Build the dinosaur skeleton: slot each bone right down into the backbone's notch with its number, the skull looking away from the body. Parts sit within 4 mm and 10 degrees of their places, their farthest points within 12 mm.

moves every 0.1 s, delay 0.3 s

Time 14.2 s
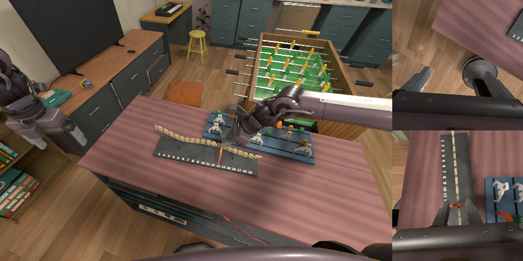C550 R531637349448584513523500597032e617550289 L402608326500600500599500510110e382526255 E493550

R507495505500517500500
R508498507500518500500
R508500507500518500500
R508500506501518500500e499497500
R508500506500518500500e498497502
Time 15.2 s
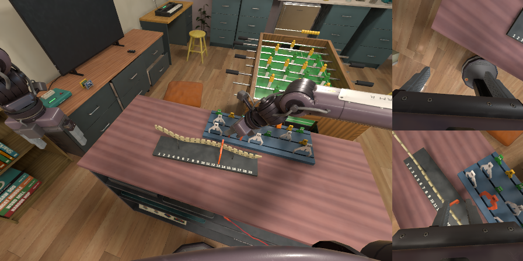C550 R538628356463585539573501568032e621548284 L402608326500600500599500510110e383526255 E493550

R508499506500517500500
R508500506500518500500
R508499507501518500500
R509499507501518499500
R508500506500518499500
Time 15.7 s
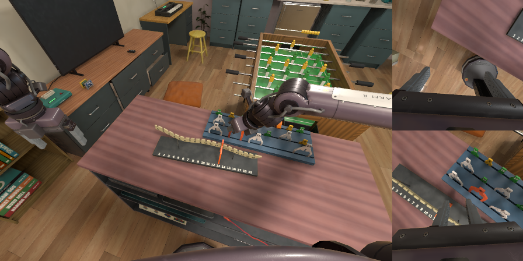C550 R543628360479585548592500540032e618548287 L402608326500600500599500510110e383526255 E493550

R508500506500518500500
R508499506500518500500e484495515
R508499505500518500500
R508499505500518500500
R507500504500518500500
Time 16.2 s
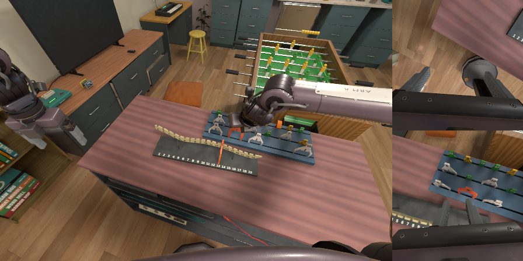C550 R547629364497585553600500506032e613547294 L402608326500600500599500510110e383526255 E493550

R505499503500514500500
R503499501500510500500
R502499500
hold
hold
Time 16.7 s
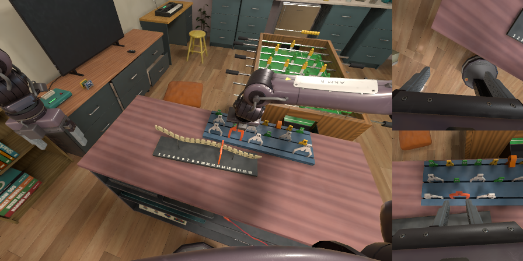C550 R551629367514585551597500474032e605546301 L402608326500600500599500510110e383526255 E493550

R501499498500500500500
hold
R501501500
R502506503
R503513507
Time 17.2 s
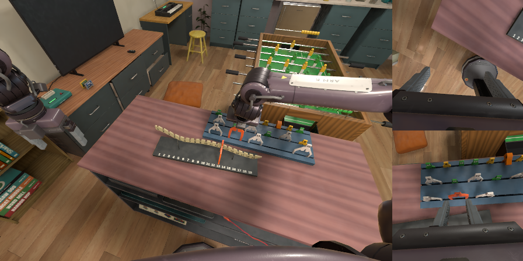C550 R551629367516585550595500470032e603546302 L402608326500600500599500510110e382527255 E493550

R505520511
R506524513
R505522511
R504516509500500500468
R503509505
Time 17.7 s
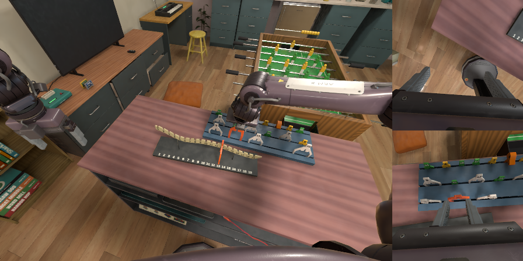C550 R552634371516585550595500470032e602549303 L402608326500600500599500510110e383527255 E493550

R501504501
R501501500
hold
hold
hold
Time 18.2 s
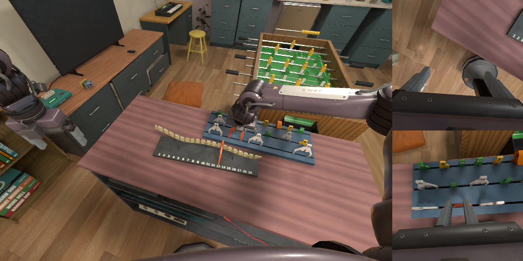C550 R554643375516585550595499470018e601553304 L402608325500600500599500510110e383526255 E493550

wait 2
R501494499
R501486499e499493501
R500473499e500487499
R498463498501498500500e503485497
R493457496500492500500e506483494
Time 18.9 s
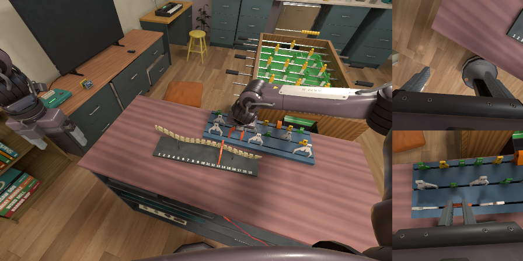C550 R554642375516585550595500470017e601552304 L402608326500600500599500510110e383527255 E493550

R488456495500486500500e508484492
R482456494500483500500e507485492
R478460493500482500500e504486494
R475469493500482500500e502489496
R475479492500482500500e500493498
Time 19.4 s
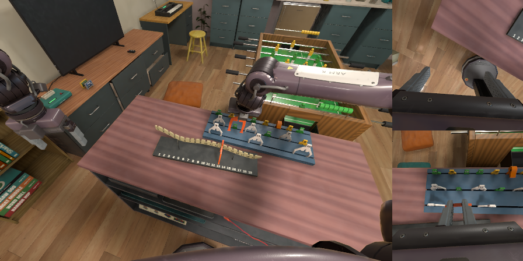C550 R550622374510585552598500481017e605544300 L402608325500600500599500510110e383526255 E493550

R474489492500481500500e499497500
R475496492500481500500e499500501
R475500492500481501500
R475500491500482501500
R475500491500482500500
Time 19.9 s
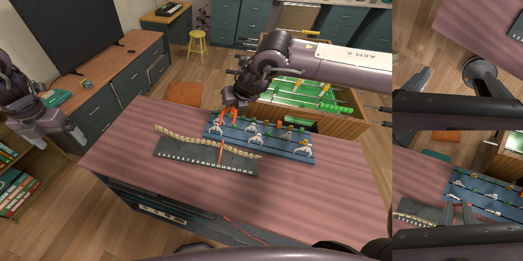C550 R537607371492585552599499516017e606538298 L402608326500600500599500510110e383526255 E493550

R475500491500481500500
R475499492500481500500
R475499492500481500500
R475499491500481500500
R475499491500482501500
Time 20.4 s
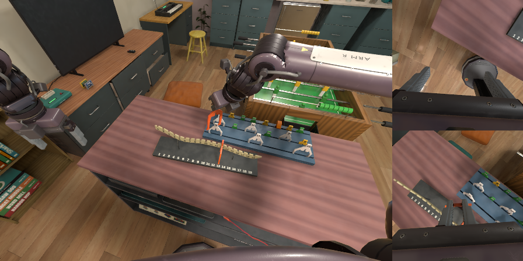C550 R522608367474585546587500550017e605539299 L402608326500600500599500510110e383526255 E493550

R476499491500482500500e487497508
R476499492500482500500
R475499492500482500500
R476500491500481500500
R478499492500481501500
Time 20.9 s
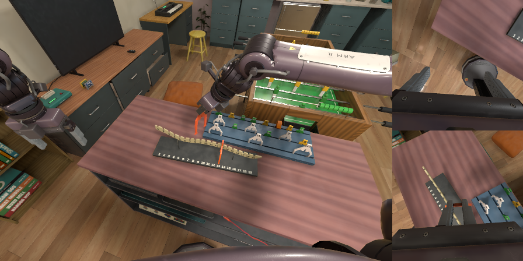C550 R508608363460585534563499577017e600539302 L402608326500600500599500510110e383526255 E493550

R480499493500482501500
R486499494500486500500
R493499496500490500500
R498499497500495500500
hold
